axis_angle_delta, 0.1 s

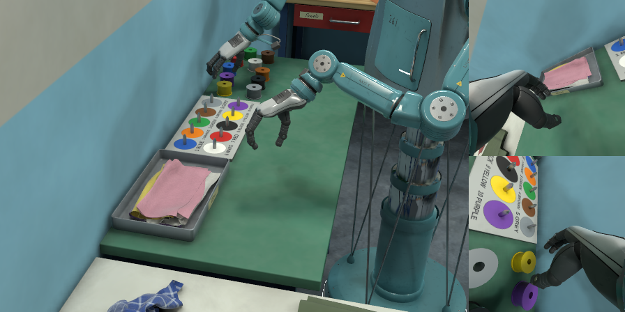R 425 -478 77, 9 -40 -91, 98 21 0, 65, tips 15 7 124, 22 86 125, 4 87 125. L 554 109 148, 13 0 -99, -99 5 -13, 50, tips 15 -15 124, 21 -79 125, 4 -79 125. Base. Camera 1188 1389 917, -34 -80 -49, -92 38 2

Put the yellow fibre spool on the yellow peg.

right position: 0.0 0.0 -0.6; gripper: 6.5; thumb: 0.0 0.0 0.0; index: 0.0 0.0 0.0; middle: 0.0 0.0 0.0
left position: 0.0 0.0 0.0; gripper: 5.0; thumb: 0.0 0.0 0.0; middle: 0.0 0.0 0.0
base: 0.0 0.0 0.0
